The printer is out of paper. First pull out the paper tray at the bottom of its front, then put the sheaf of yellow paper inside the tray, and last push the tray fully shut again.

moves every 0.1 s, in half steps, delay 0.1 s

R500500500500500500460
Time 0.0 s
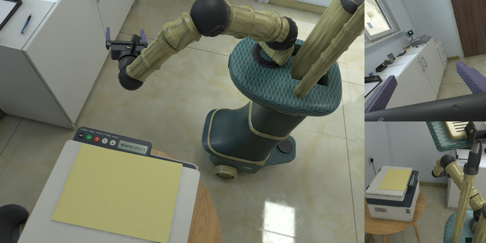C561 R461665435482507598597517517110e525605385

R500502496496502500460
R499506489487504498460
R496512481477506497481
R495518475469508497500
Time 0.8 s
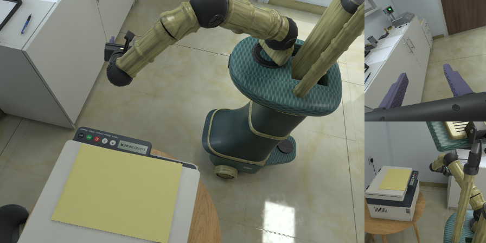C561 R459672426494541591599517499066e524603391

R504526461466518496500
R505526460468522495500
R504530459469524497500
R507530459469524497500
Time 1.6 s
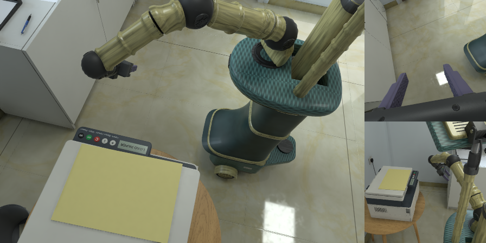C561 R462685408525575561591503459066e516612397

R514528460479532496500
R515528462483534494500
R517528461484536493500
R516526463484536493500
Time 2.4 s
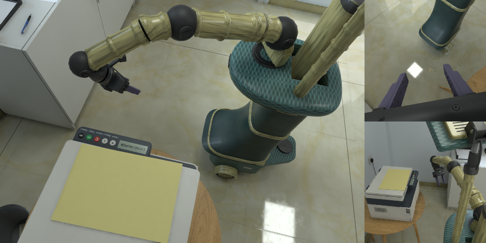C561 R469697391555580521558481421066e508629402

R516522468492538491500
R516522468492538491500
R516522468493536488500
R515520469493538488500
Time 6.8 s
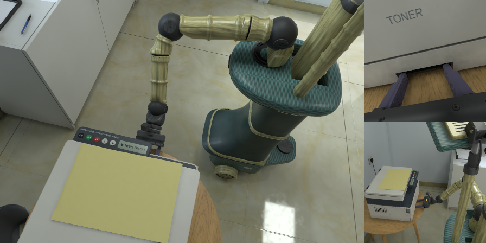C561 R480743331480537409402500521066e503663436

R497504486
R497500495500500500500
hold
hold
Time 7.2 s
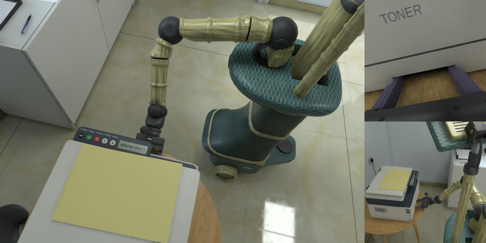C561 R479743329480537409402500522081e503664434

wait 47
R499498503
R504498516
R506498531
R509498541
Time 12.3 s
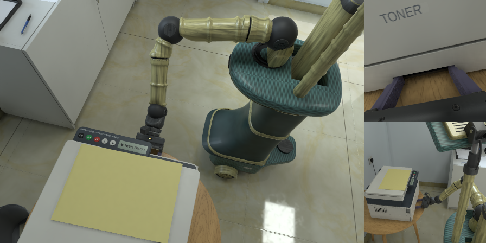C561 R480743331480537409402500522081e503663436

R509498545
R513498559
R517498580
R521498598
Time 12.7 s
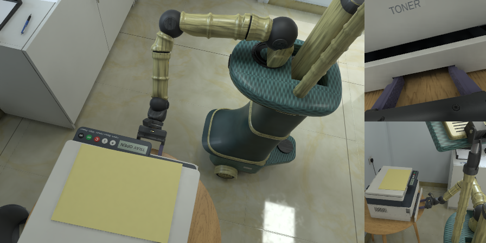C561 R482743342480537409402500522081e504661447

R522498609
R522498614
R523498615
R523498615
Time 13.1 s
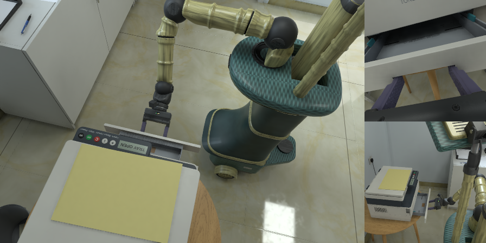C561 R487743364481537409402500521081e510657464

R521500612
R522500614
R520500610
R518500598
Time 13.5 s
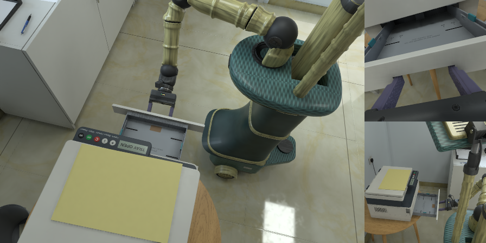C561 R493743388482537409402501520081e516651477

R513500580
R506500547
hold
hold
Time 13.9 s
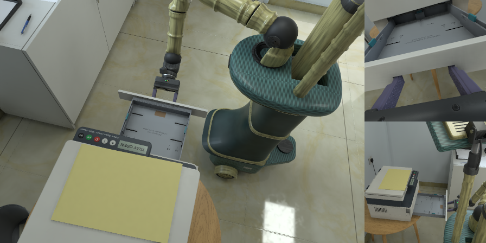C561 R496743401482537409402501520082e519649482

hold
hold
hold
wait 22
R495500503501504502490
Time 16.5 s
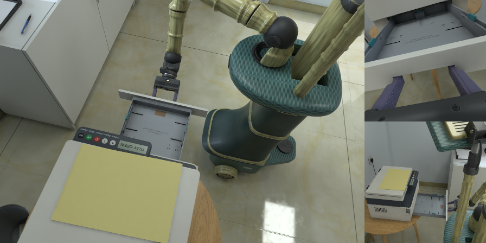C561 R496743401482537409402501520082e519649482

R495500503501504502490
R497500502501504502490
R500500500501502502495
hold
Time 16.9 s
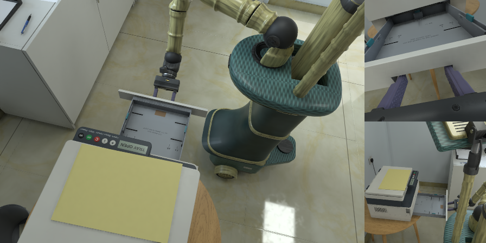C561 R495743401480537409402500521066e520649482

hold
R502496508
R506488527e506484506
R509480541500500500471e511470512
R511472540e515462515
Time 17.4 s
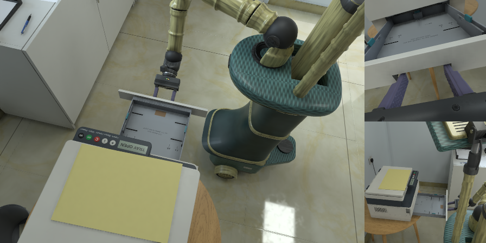C561 R496742405480537410402500522056e521646484

R510454531503498501500e514446508
R508430514505498504500
R505410497506498506500
R505400481506496506500
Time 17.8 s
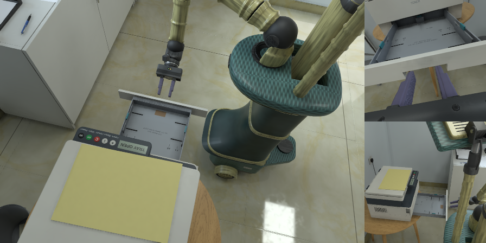C561 R498730410480539410402497521037e525630485

R505402463507496508500
R502410442507496508500
R500416427507496508500
R500422418506496506500e503428443
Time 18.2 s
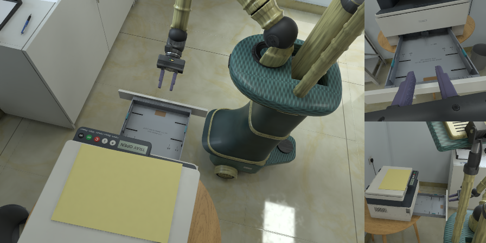C561 R498709401480543412402491518037e528611478

R500426418506496506500e504432438
R498426414507496508500
R498428414508496509500
R499430413509496511500
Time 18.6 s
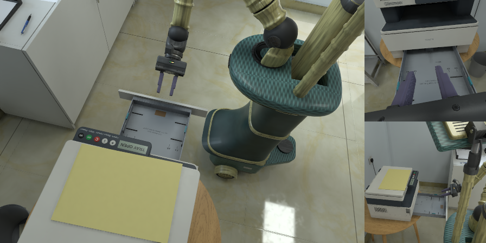C561 R498693383480546414402485515037e530596464

R499430413509496511500
R497432412512494514500
R496434411513494515500
R497436410515492519500
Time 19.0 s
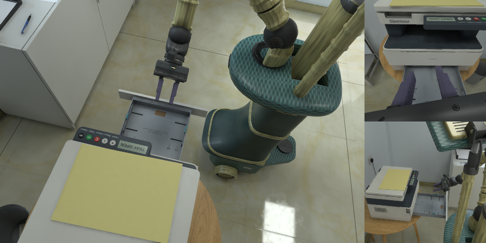C561 R497677361478552417404474509037e536583447

R496440411518492520500
R493442410522490522500
R492444408523490524500
R493450410522490527500
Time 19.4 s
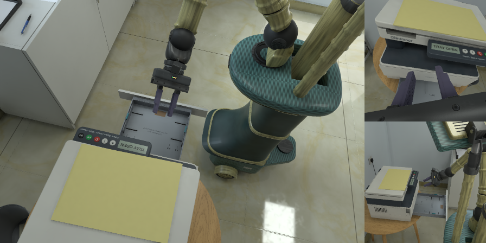C561 R496666344476559423408460498037e543574432

R493456410523488528500
R491464406526488529500
R487472407526490529500
R487480407525490527500
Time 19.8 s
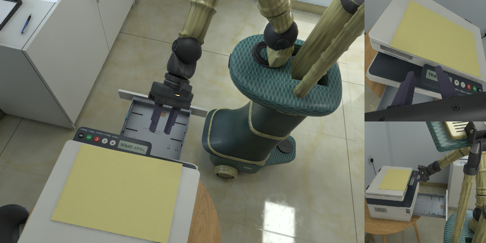C561 R494658324469567432419444482037e540576421

R487488404525488527500
R485500403525488527500
R485510403525488527500
R486516405525490527500
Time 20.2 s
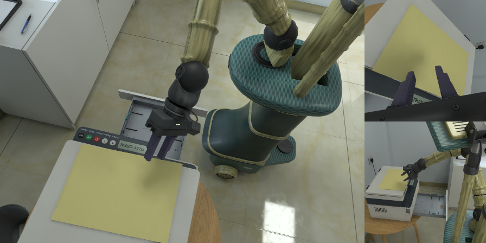C561 R491656303461571442434434464037e534585404

R486518414521492525500
R488518429516492521500
R490512453511494515500
R493506479
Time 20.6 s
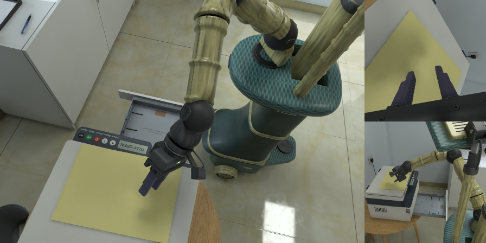C561 R489660286453572450448431450037e533593387

hold
hold
hold
hold
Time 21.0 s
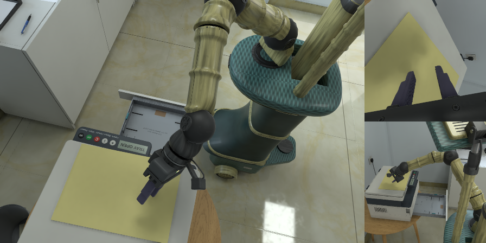C561 R488660285452572450449430449037e533594387

R500514500
R499526498
R501530497
R501524497
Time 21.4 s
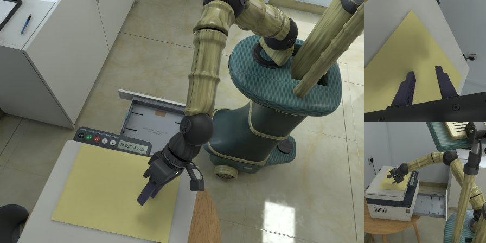C561 R488665284452572450449430449037e533595385

R502520499
R503518501
R524516505
R547516510502500499500
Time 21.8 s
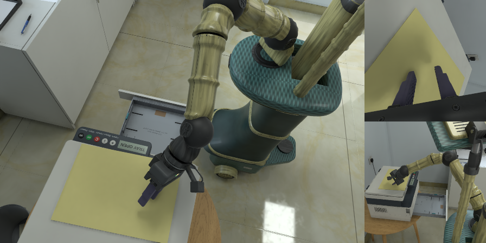C561 R489667285451571450450430450035e533595385

R563516515
R566516516
R567516517
R569516516
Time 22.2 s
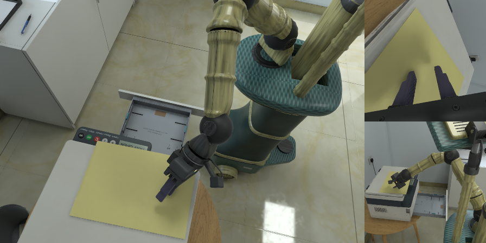C561 R502666288450571450450429450034e539588386

R568516515
R560516512
R537516509
hold
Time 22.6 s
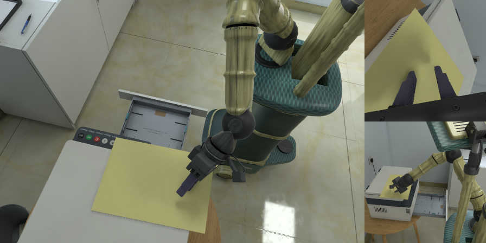C561 R513666290450571450450429450034e544584386

hold
R504516500
R504514500
R504506500501506502500
R504496503500514504500
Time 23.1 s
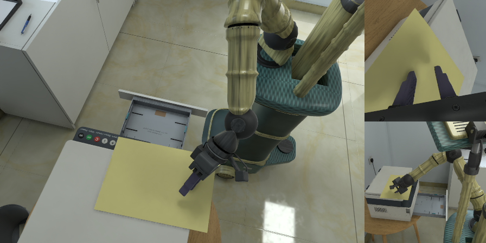C561 R514666291449570450450429450036e545583386

R508488502499522510500
R515480503496528514500
R532480500494532517500
R546488500495534519500
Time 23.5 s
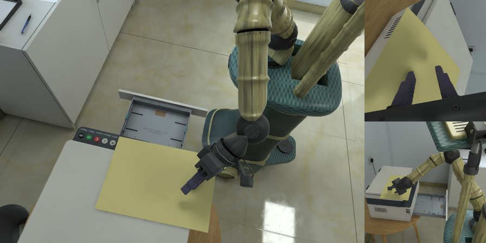C561 R516664291437565458448424460037e551583380

R552496498495534519500
R555500499495534519500
R553500500496534518500
R552502498496534518500
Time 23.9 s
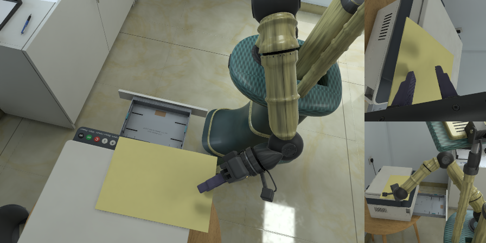C561 R527663291420554474451416476037e561586367

R538514502495534519500
R523528503494532517500
R509540504494532517500
R500544504495534519500
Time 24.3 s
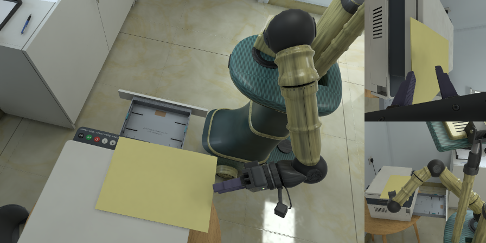C561 R534667291410542492458410491037e567597354

R488534507496532518500
R474522510495528516500
R466510512496524514500
R468504509496518509500
